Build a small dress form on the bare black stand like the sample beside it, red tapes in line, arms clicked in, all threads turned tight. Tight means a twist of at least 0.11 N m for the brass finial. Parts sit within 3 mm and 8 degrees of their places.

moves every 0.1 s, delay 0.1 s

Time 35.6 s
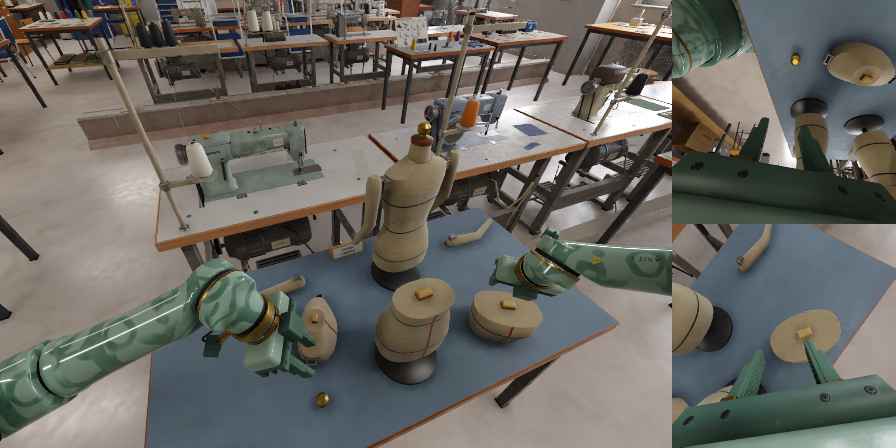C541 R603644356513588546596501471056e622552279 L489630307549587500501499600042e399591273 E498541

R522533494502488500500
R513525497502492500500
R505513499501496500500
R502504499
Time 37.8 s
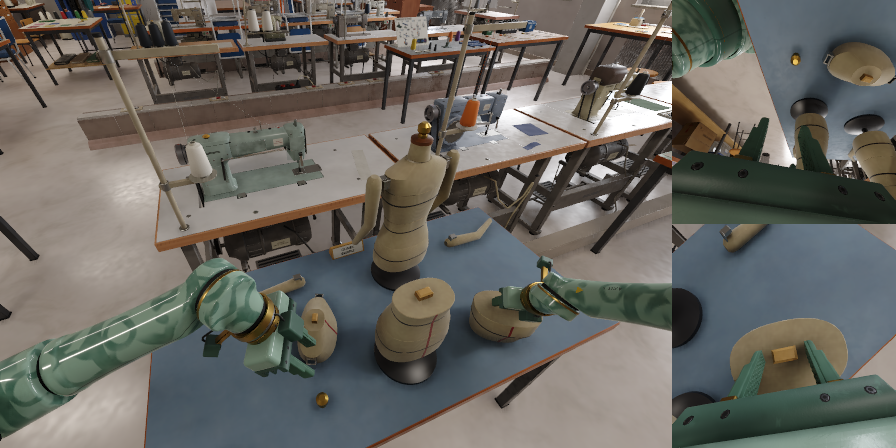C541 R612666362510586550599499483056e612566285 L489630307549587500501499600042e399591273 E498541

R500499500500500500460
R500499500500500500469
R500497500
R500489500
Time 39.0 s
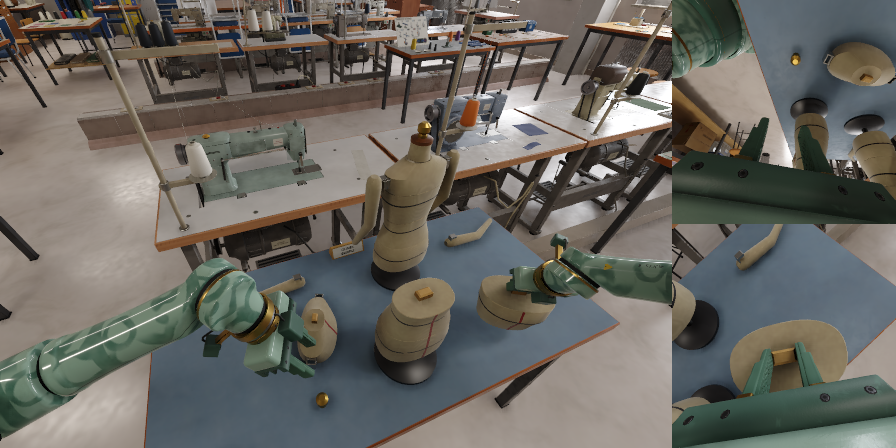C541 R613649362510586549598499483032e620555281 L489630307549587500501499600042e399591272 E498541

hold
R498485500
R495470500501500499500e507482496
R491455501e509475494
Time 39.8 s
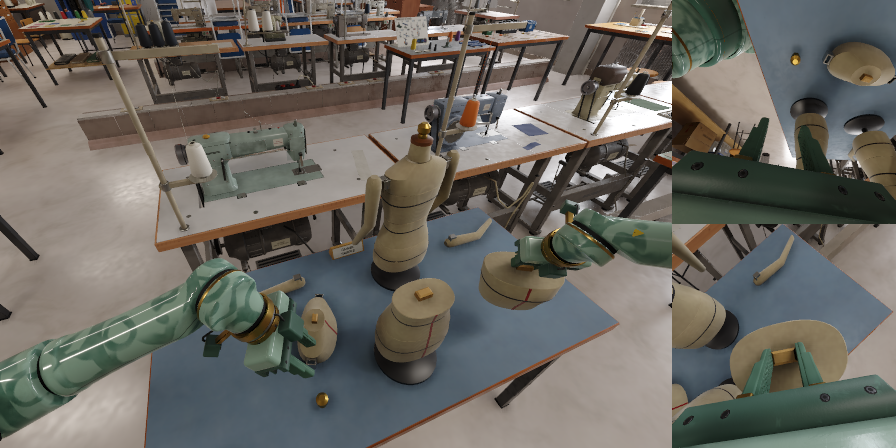C541 R605622362510586551599498483032e625541276 L489630307549587500501499600042e399591272 E498541

R473449498501497499500
R468451496501496500500
R464454493501494500500e498479500 Le500500501
R460459490500492500500
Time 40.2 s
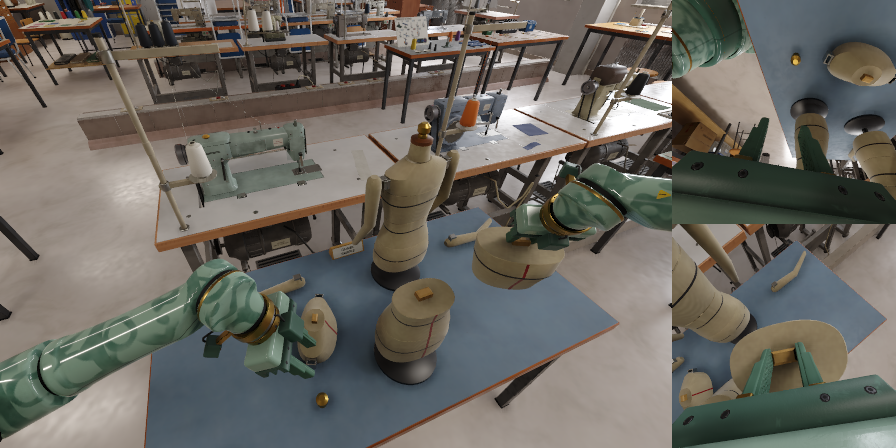C541 R592602361508585552599498489032e625533275 L489630307549587500501499600042e399591272 E498541

R456463488500490500500
R452470484499488500500
R449477482499486500500
R447487479499484501500e490490510
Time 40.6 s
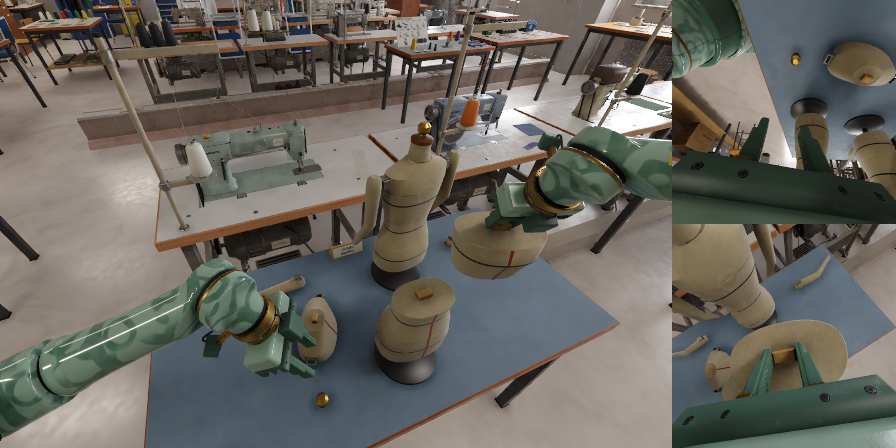C541 R572590355500586551600497505032e623526277 L489630307549587500501499600042e399591273 E498541

R446495477498483501500e489492512
R448504475498483501500e487494514
R453511476498484501500
R465515481498487501500
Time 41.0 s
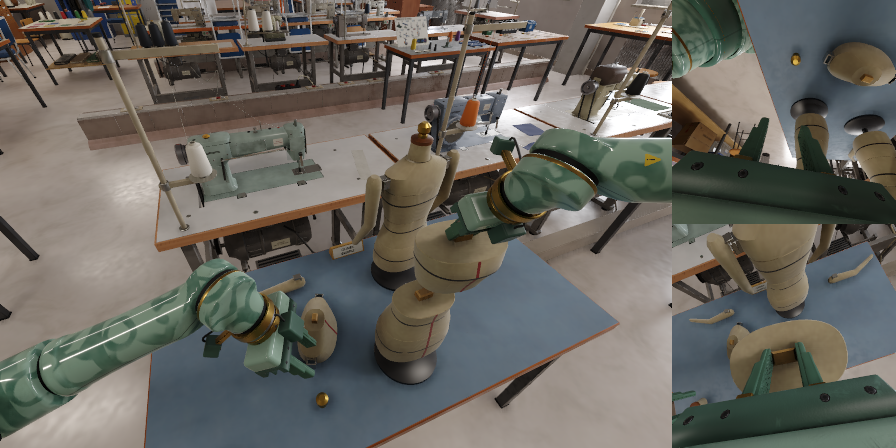C541 R551591346487587548596499529032e617524283 L489630307549587500501499600042e399591273 E498541

R478515487499492501500
R490509494500496501500
hold
hold
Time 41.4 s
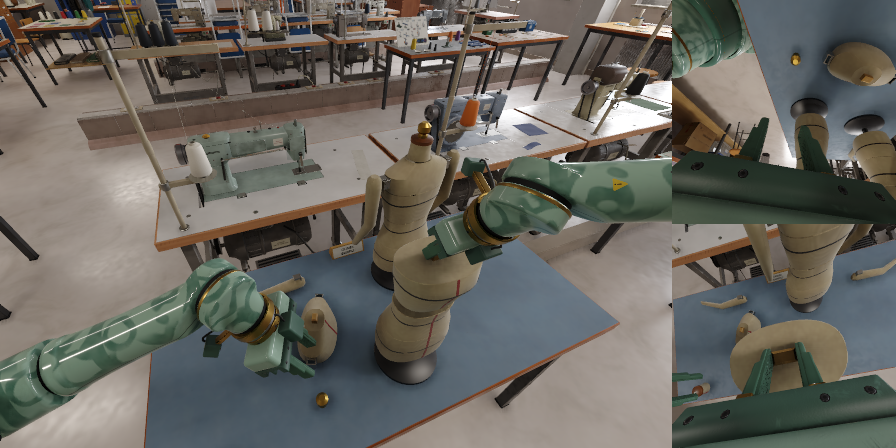C541 R545596343482587546593500536032e615526285 L489630307549587500501499600042e399591272 E498541

hold
R499500499500501500500
R499502500501502500500
R499507500
R499511499
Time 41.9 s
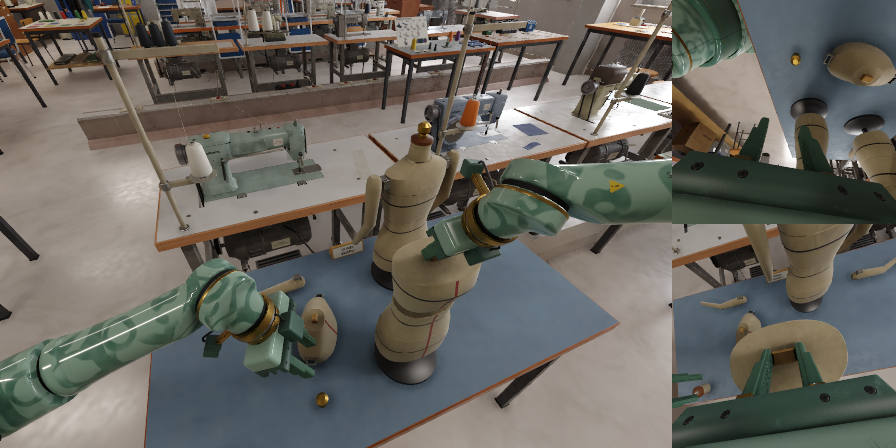C541 R545597343483587547594500535032e615527286 L489630307549587500501499600042e399591272 E498541

R500512499
R500511498
R500507498499500500500
hold
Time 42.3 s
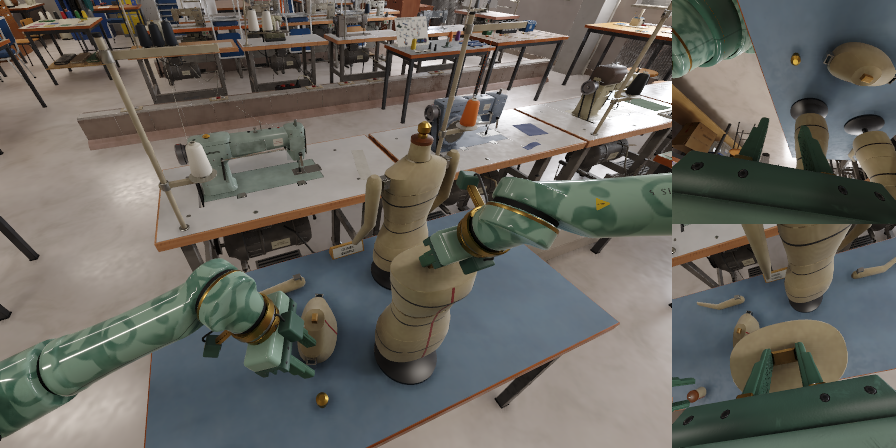C541 R545602343483586547594499535032e615530287 L489630307549587500501499600042e399591272 E498541

hold
hold
R499502499499500500524
hold
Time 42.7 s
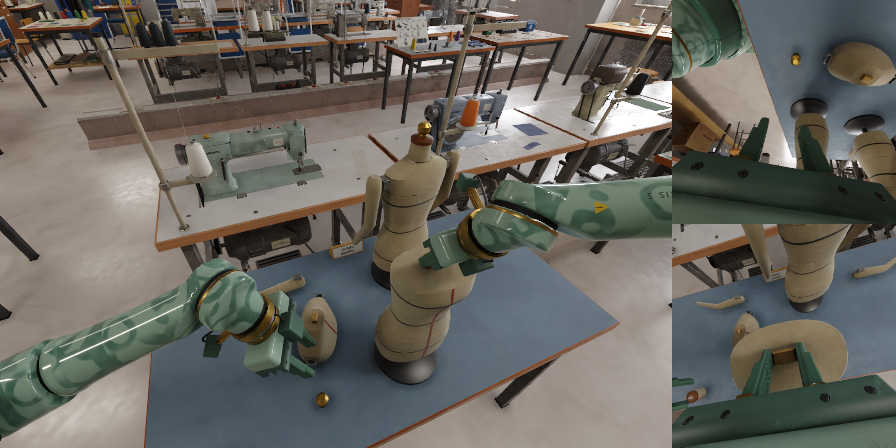C541 R544602343483586547594500535042e615530287 L489630307549587500501499600042e399591273 E498541

R500501499
hold
R502495497
R504483491
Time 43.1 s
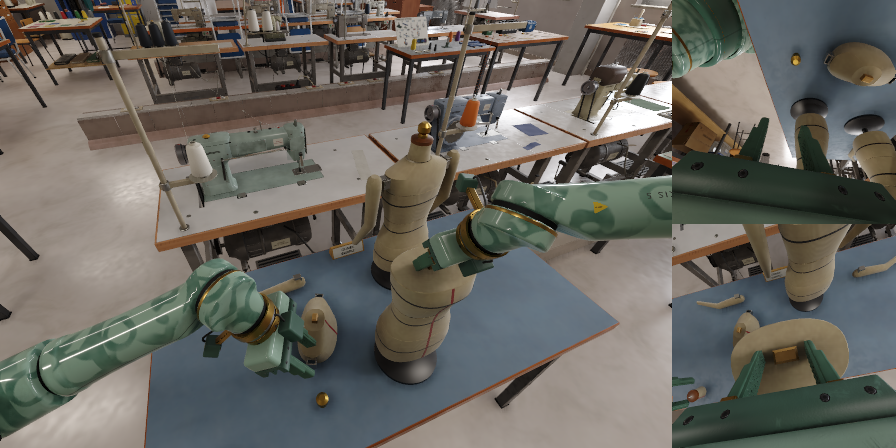C541 R545602342483587547594500535056e615530287 L489630307549587500501499600042e399591272 E498541

R508473489 L499502498502502501500
R512471492500502500500e510485484 L498506495505505503500
R516474499500503499500 L496511494507509505500
R517479506500504499500 L495514494509512506500
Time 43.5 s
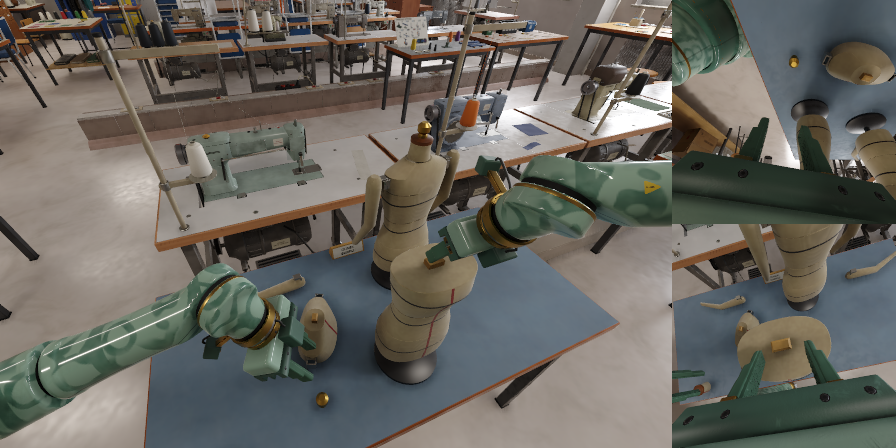C541 R549590340484587547594499533056e619524281 L488632306546589502508494599042e398591273 E498541

R518482511499505500500 L495516495511514508500
R518485512499505500500 L495516496511514508500
R519486512500505500500 L495515498511514508497
R517487511500504500500 L495514500511514509497
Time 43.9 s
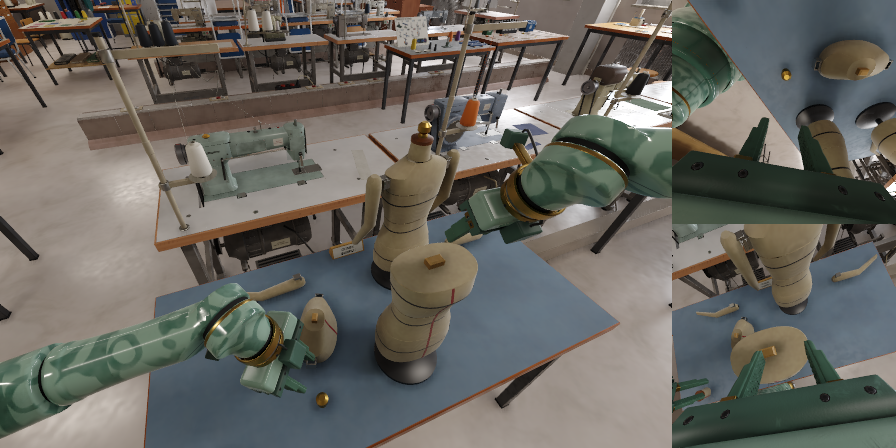C541 R557584344487587548597500526056e622523277 L486639304537593508529480594039e398590274 E498541

R517487511500504500500 L497513502510514509500
R517487511500505500500 L497513505510514509500
R517488511501505499500 L497513506510514509500
R516487510501505499500 L498512508510514509500e507493511
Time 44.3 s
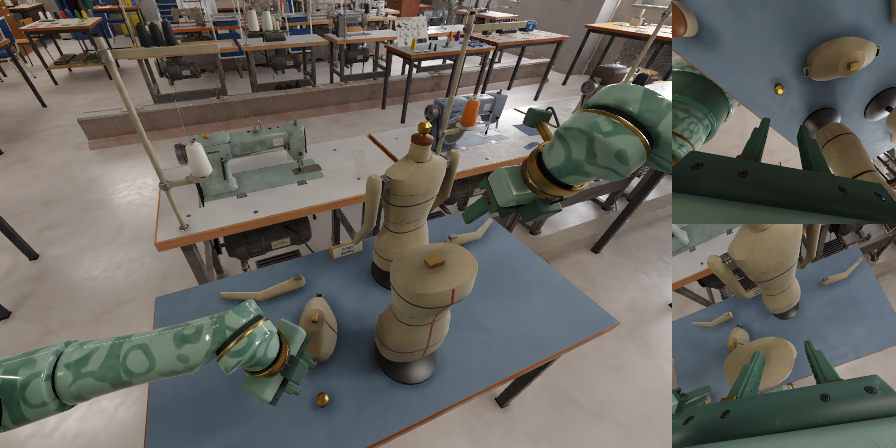C541 R564578349490587549598500520056e623522275 L485645306527595516551472581039e400588277 E498541

R516487509500505500500 L498511510510513509500e508486517
R515487508500505500500 L498509512510513510500e510479523
R516487508500504500500 L499509514509514510500e512476526
R516486507500504500500 L499509516509514510500e515476525
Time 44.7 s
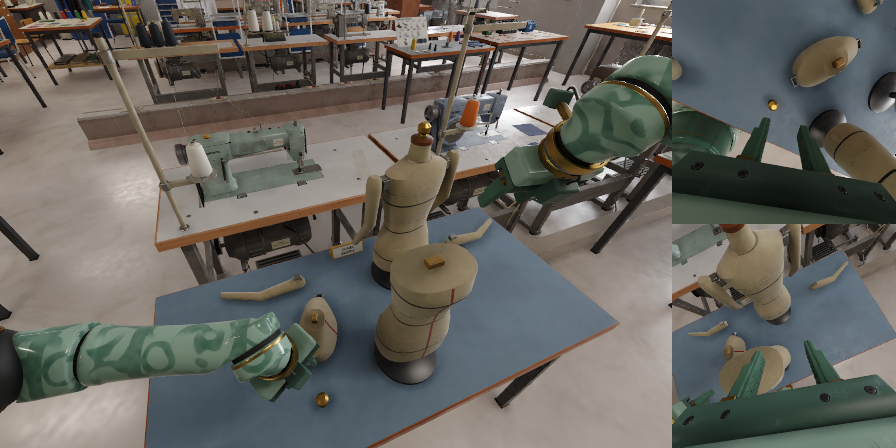C541 R571573353494587549599500513056e624521273 L484650311518595525570470565039e405581286 E498541

R515486506500505500500 L499508518509514510497e517478522
R514486505500505500500 L500507519509514510500e518480519
R515485505500505499500 L500507521508515510500e519483517
R515486504500504499500 L501507523508514510500e519487514
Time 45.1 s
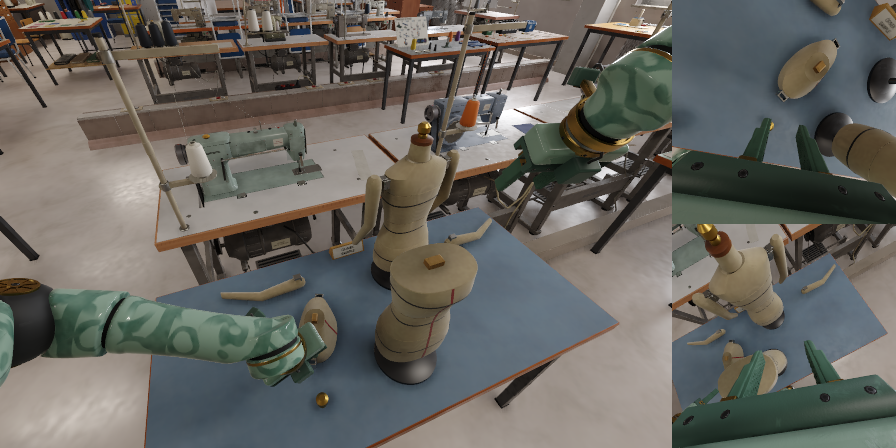C541 R578567355497587549600500506056e624519272 L484654319510593534586475544036e412573294 E498541

R514485504500504500500 L502506525508514510500e519490511
R514484503500505500500 L502506526508515510500e518493509
R514483502501505500500 L502506528507515510500e518495507
R514484501500504500500 L502505530507515510500e518496506
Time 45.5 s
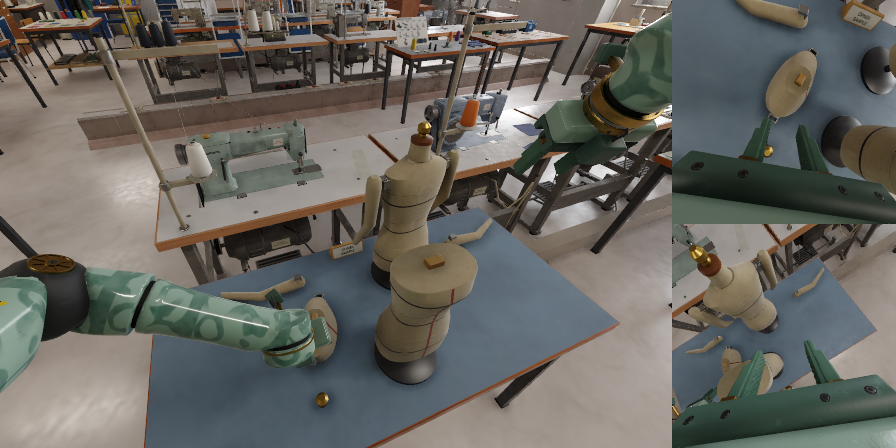C541 R584561356500587550600500500056e625517270 L485657331505590543596485522036e421569298 E498541

R514484501500504500500 L503505532507515509500e518497505
R513484501500504499500 L504506533507514509500
R511486500500504499500 L503506530506512508500
R508489500500503500500 L503507524504509506500
